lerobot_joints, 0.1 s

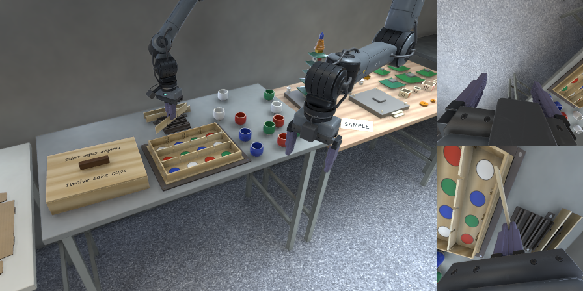R joints -3 42 -24 72 -47 -37 -122, 299 -420 92, 0 0 -100, 16 -99 0, 3. L joints -3 1 -8 101 7 -98 2, 414 207 268, 0 0 -100, 0 -100 0, 94. Torso joints 753. Base. Camera 1028 411 770, -62 -50 -61, -62 78 0
{"right_j1.pos": -3.3, "right_j2.pos": 42.1, "right_j3.pos": -24.3, "right_j4.pos": 72.1, "right_j5.pos": -47.4, "right_j6.pos": -37.2, "right_j7.pos": -122.3, "right_grip.pos": 3, "left_j1.pos": -2.6, "left_j2.pos": 1.4, "left_j3.pos": -8.2, "left_j4.pos": 101.0, "left_j5.pos": 6.8, "left_j6.pos": -98.3, "left_j7.pos": 1.6, "left_grip.pos": 100, "t1.pos": 752.8, "forward.pos": 0.0, "left.pos": 0.0, "turn_left.pos": 0.0}

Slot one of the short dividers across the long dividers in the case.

{"right_j1.pos": 0.5, "right_j2.pos": 40.9, "right_j3.pos": -28.0, "right_j4.pos": 71.3, "right_j5.pos": -48.0, "right_j6.pos": -38.4, "right_j7.pos": -128.4, "right_grip.pos": 0, "left_j1.pos": -2.6, "left_j2.pos": 1.4, "left_j3.pos": -8.2, "left_j4.pos": 101.1, "left_j5.pos": 6.8, "left_j6.pos": -98.4, "left_j7.pos": 1.5, "left_grip.pos": 100, "t1.pos": 752.4, "forward.pos": 0.0, "left.pos": 0.0, "turn_left.pos": 0.0}
